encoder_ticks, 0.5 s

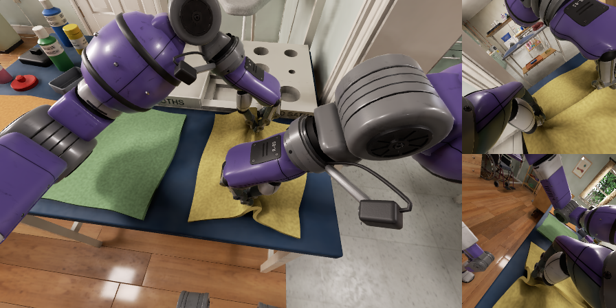R joints 115 45 -84 139 82 -58 3, 329 0 34, 0 0 -100, -1 100 0, 0, tips 13 53 119, 21 43 122, 4 55 125, -13 48 121. L joints 92 26 -47 103 80 -86 -28, 490 0 34, 0 0 -100, -1 100 0, 0, tips 16 -47 121, 21 -52 125, 4 -56 124, -12 -49 122. Torso joints 264. Base. Head 8 56. Camera 198 10 353, 55 8 -83, 14 -99 0
3361,2557,1093,3626,2976,1389,2086,0,13,53,119,21,43,122,4,55,125,-13,48,121,3091,2344,1510,3219,2960,1067,1733,0,16,-47,121,21,-52,125,4,-56,124,-12,-49,122,264,0,0,2048,2138,2685

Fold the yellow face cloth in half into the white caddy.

3369,2557,1102,3627,2990,1384,2088,0,19,71,108,19,31,116,4,46,120,-13,48,121,3099,2342,1513,3221,2966,1060,1739,0,19,-71,108,20,-32,115,5,-47,121,-12,-50,122,264,0,0,2048,2138,2684
